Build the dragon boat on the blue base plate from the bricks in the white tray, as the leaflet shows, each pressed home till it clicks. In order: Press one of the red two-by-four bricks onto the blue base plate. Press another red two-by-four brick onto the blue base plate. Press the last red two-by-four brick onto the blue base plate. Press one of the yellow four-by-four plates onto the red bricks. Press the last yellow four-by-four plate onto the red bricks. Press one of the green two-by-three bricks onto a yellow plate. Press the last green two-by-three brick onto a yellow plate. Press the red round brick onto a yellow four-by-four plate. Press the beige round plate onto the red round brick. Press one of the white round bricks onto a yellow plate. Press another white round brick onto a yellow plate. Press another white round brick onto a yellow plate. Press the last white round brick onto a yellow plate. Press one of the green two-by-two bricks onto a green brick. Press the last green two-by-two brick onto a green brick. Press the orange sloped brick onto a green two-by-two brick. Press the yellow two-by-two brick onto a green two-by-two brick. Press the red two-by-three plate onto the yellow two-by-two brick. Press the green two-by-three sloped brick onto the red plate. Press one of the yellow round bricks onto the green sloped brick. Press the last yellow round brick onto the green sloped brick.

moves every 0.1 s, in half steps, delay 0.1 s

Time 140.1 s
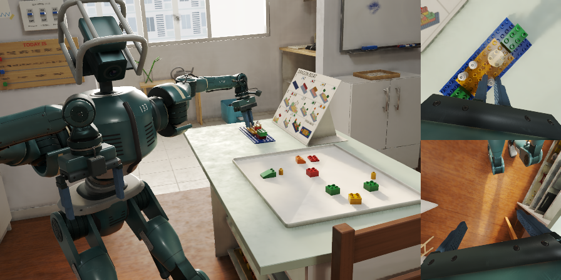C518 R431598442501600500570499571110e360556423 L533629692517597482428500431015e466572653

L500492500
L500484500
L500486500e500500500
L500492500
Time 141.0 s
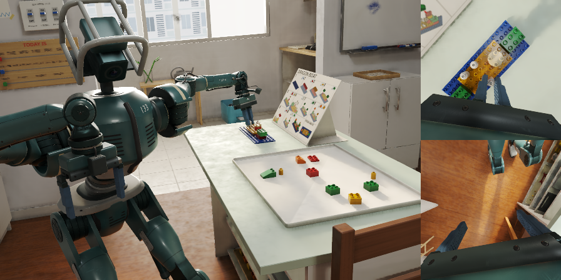C518 R431598442500600500570499571110e360556423 L533627692518597482428500431015e466571653

L502510499
hold
L500502500
L500502500
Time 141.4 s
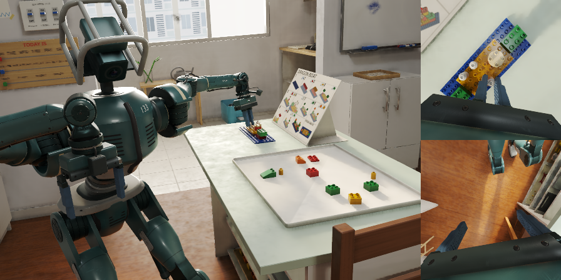C518 R431598442500600500570499571110e360556423 L533628692516597483428499431015e467571653

hold
L500504500
L500504500
L500506500
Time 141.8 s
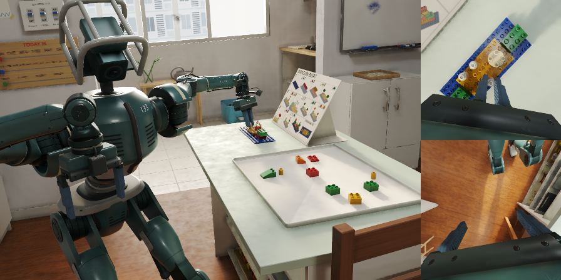C518 R431598442500600500570500571110e360556423 L533629692516597483428499431015e467572653

L500508500
L502512499
L502512499
hold
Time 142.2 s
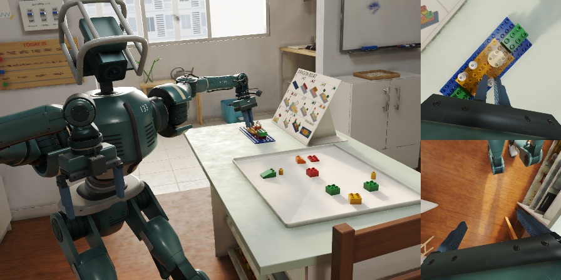C518 R431598442501600500570499571110e360556423 L533629692516597483428500431015e467572653

hold
L502516499
L502518499
hold
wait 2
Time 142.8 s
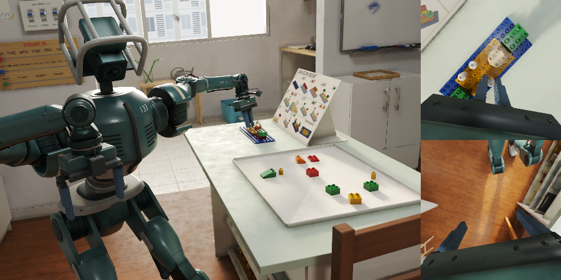C518 R431598442501600500570499571110e360556423 L533630692516597483428500431015e466572653

hold
L502506499
L502502499498500501510
L502502499498500501506
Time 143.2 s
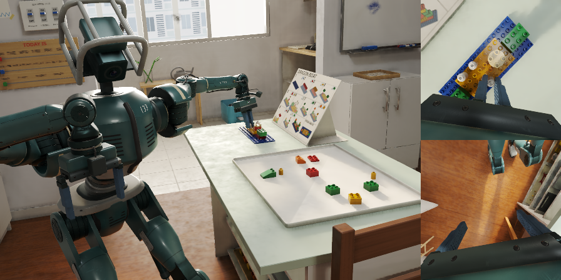C518 R431598442500600500570499571110e360556423 L533630692516597483428500431015e466572653

hold
L500502500
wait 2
L500486500
L501472502501500502500
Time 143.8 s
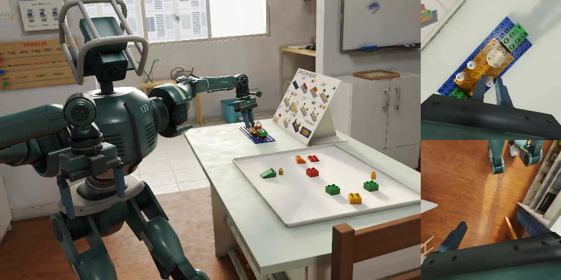C518 R431598442500600500570499571110e360556423 L533630691516597483428499431021e467572653

L499468503511500510500
L498476501519500519500
L500488500524500523500
L498498501522500521500
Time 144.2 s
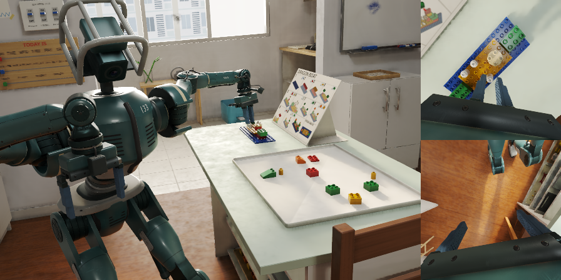C518 R431598442500600500570500571110e360556423 L533624692507599492428499430021e469565652

L498502501515500512500
L498502501505500504500
hold
L500500500500500500479
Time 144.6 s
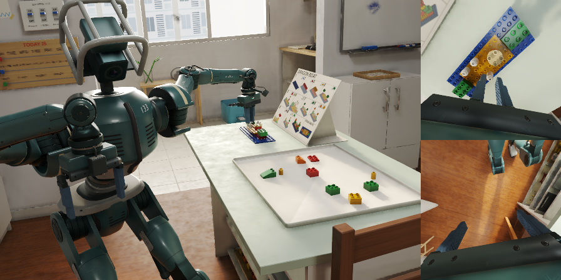C518 R431598442500600500570500571110e360556423 L533624692499600500428500430021e470563652

hold
hold
hold
hold
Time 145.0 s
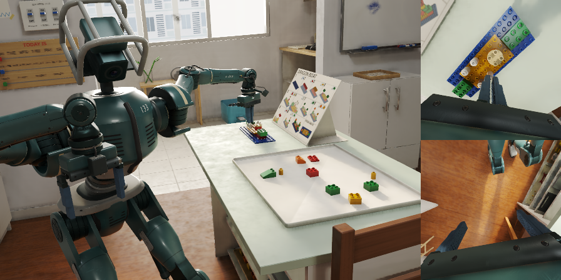C518 R431598442500600500570500571110e360556423 L533624692499600500428500430000e470562652

hold
hold
L500506500
L500510500
L502512499
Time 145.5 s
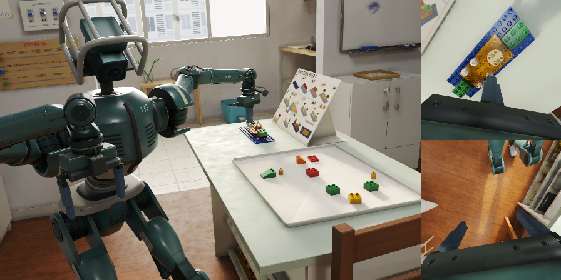C518 R431598442500600500570499571110e360556423 L533625692499600500428500430000e470563652

L502508499
L500508500
L498510501
hold
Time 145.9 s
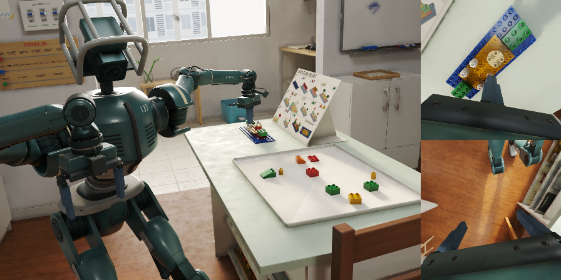C518 R431598442500600500570499571110e360556423 L533626692500600500428500430000e470563652

hold
L498504501499500503500
L498500501
L498490501
L498482501
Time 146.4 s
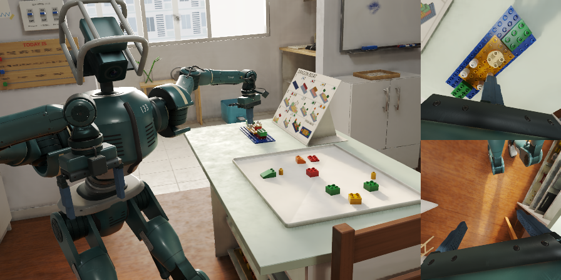C518 R431598442500600500570499571110e360556423 L533626692499600500428499430000e470563652

L500484500
hold
hold
hold
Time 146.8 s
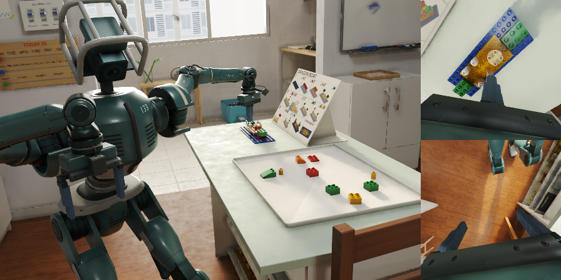C518 R431598442500600500570500571110e360556423 L533623692499600500428499430000e470562652

L511492479500496500540e496500500
L523484453499490498500
L539484422498486497500
L550486401498482497500
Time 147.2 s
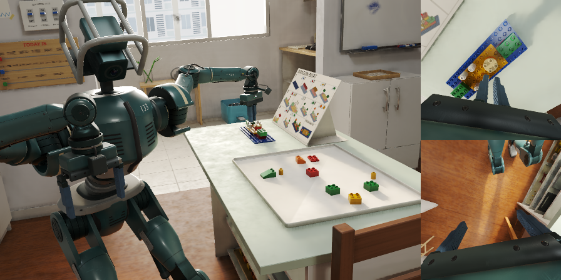C518 R431598442500600500570500571110e360555423 L537621683500600500433500426020e469560652

L560490384495478496500
L561494378495476496500e522488494
L562496375495476496500e534494494
L564496371497476495500e540496492
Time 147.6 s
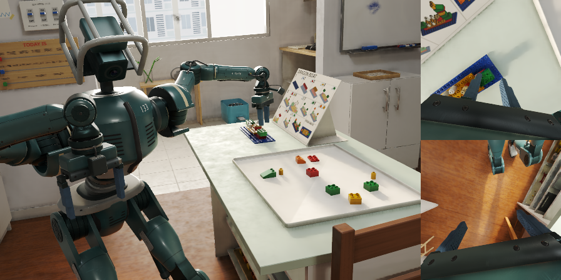C518 R431598442500600500570500571110e360556423 L550620658503600498446500416040e474557650

L564498374497474495500e550500490
L562500375497474495500
L562500375497476495500
L562502375497476495500
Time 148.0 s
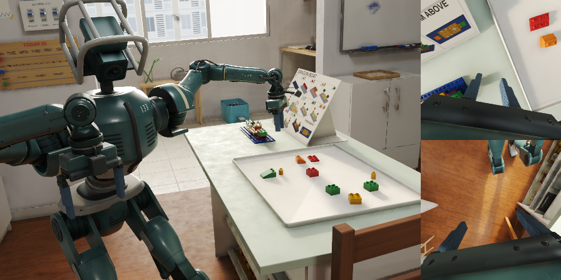C518 R431598442500600500570500571110e360556423 L563619632507600498461501408040e486557647

L563502377497476495500
L563504377497476495500e582532469
L565504376499476494500e585544462
L565504376499476494500e588556453
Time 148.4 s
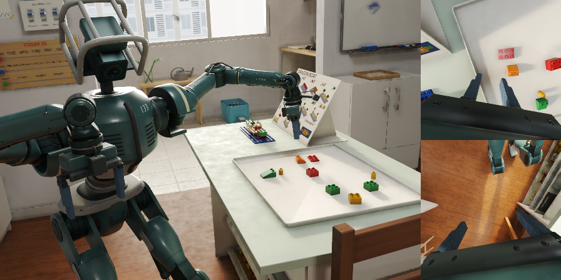C518 R431598442500600500570500571110e360556423 L577620605511599498478501402040e503563640

L562504380499476494500
L565506376499474494500
L563508377499474494500
L563508377499476494500
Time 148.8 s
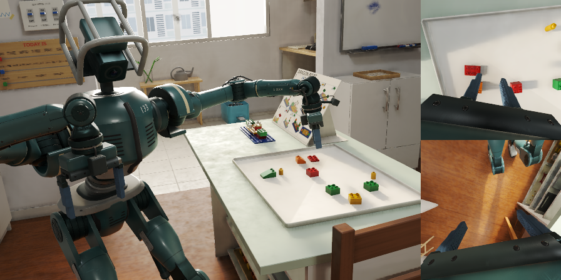C518 R431598442500600500570500571110e360556423 L590622580515599500496501400040e522578625

L563508377500478493500e572558381
L563510377501476495500e562536371
L563512377501476495500
L562516380502478492500
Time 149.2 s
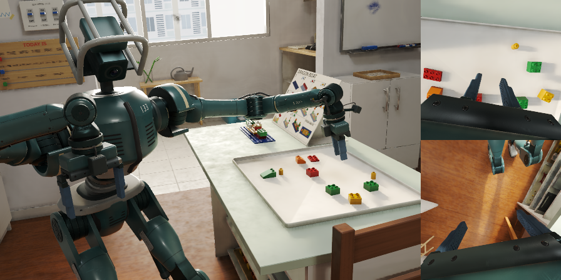C518 R431598442500600500570500571110e360556423 L603624554518598503514501401040e536587597

L559520389502480492500
L553522402501480495500
L539522429501486495500
L526520458501492495500
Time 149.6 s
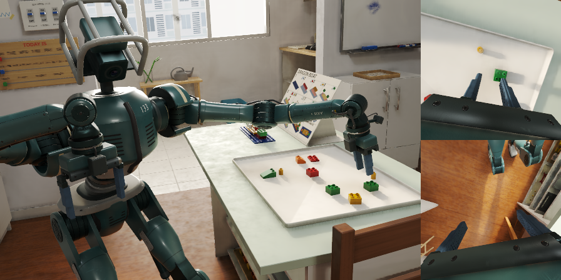C518 R431598442500600500570500571110e360556423 L613628533521598507527501404040e539585569

L516514483
hold
hold
hold
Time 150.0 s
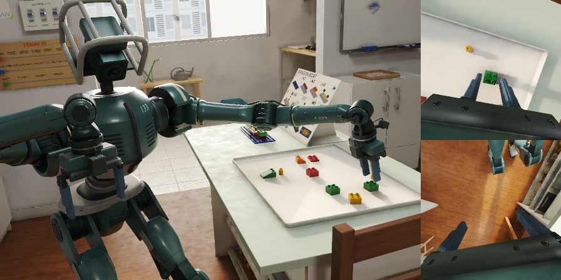C518 R431598442500600500570500571110e360556423 L614630531522597508529501404040e538585565

hold
hold
L500510500
L499522498
L499528498
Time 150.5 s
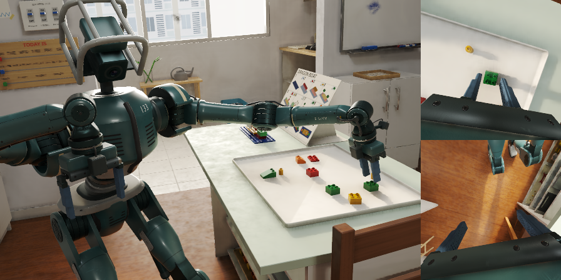C518 R431598442500600500570499571110e360556423 L614632531522597508529501404040e538586565

L499528498
L500524500
L500518500
hold
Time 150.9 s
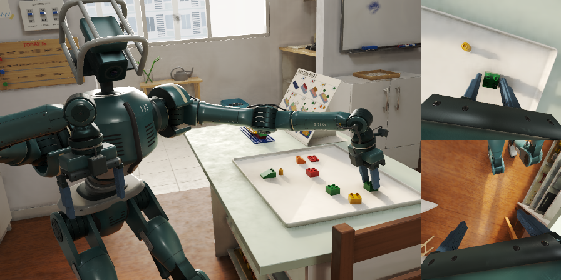C518 R431598442500600500570499571110e360556423 L614637531522597508529501404040e538588565

L500502500
hold
L501500502500500500460
hold
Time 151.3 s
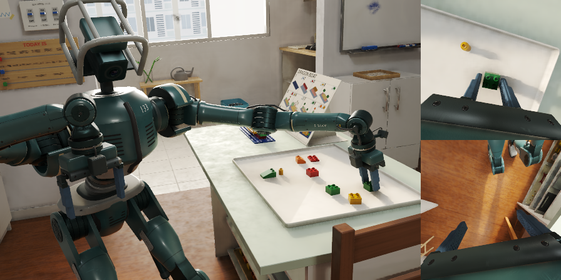C518 R431598442500600500570499571110e360556423 L614638531522597508529501404039e538588565

hold
hold
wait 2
L495478508
L490458522
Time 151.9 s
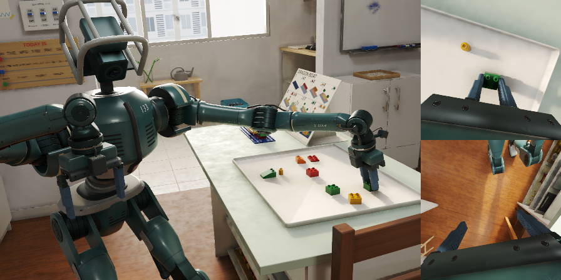C518 R431598442500600500570499571110e360556423 L614638531522597508528501404030e538588565

L477454554
L462464587
L451474612
L446478622499502503500
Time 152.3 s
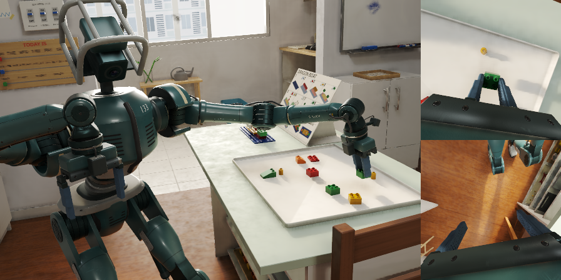C518 R431598442500600500570499571110e360556423 L609629544523597508528501404030e537589590

L444482623
L443484626
L442486627
L443488626499502503500
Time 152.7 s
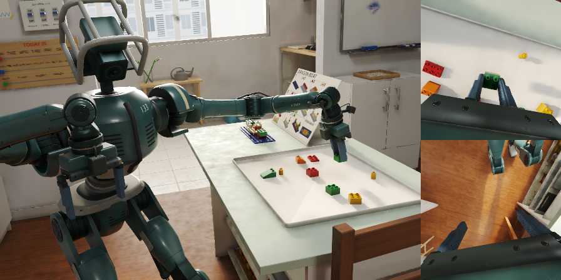C518 R431598442500600500570499571110e360556423 L599625567523597507528501404030e531586611

L443488626
L445490625
L445490625500500500500
L445492625500502500500e406428557
